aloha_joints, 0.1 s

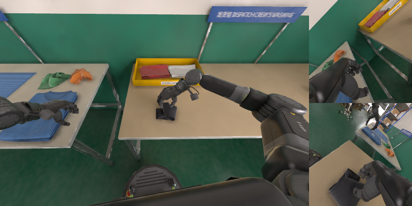R joints 70 49 -73 99 100 -61 -42, 452 -136 78, 0 2 -100, 10 99 2, 38, tips 15 20 124, 21 73 126, 4 73 126, -13 73 122, -28 75 109. L joints 37 88 -38 127 67 -55 32, 403 343 132, 0 0 -100, -98 21 0, 50, tips 15 -14 124, 21 -79 125, 4 -79 125, -13 -80 122, -27 -82 110. Torso joints 275. Base. Head -8 48. Camera 96 -9 560, 62 -9 -78, -14 -99 1
[0.649, 1.531, -0.671, 2.213, 1.170, -0.957, 0.565, 0.52, 0.015, -0.014, 0.124, 0.021, -0.079, 0.125, 0.004, -0.079, 0.125, -0.013, -0.080, 0.122, -0.027, -0.082, 0.110, 1.216, 0.857, -1.271, 1.736, 1.740, -1.070, -0.740, 0.39, 0.015, 0.020, 0.124, 0.021, 0.073, 0.126, 0.004, 0.073, 0.126, -0.013, 0.073, 0.122, -0.028, 0.075, 0.109, 0.275, 0.000, 0.000, 0.000, -0.139, 0.837]

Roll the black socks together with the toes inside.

[0.649, 1.531, -0.671, 2.213, 1.170, -0.958, 0.565, 0.52, 0.015, -0.014, 0.124, 0.021, -0.079, 0.125, 0.004, -0.080, 0.125, -0.013, -0.081, 0.122, -0.027, -0.082, 0.110, 1.128, 0.965, -1.194, 1.758, 1.859, -0.990, -0.852, 0.40, 0.015, 0.020, 0.124, 0.021, 0.073, 0.126, 0.004, 0.073, 0.126, -0.013, 0.074, 0.122, -0.028, 0.075, 0.109, 0.275, 0.000, 0.000, 0.000, -0.138, 0.836]
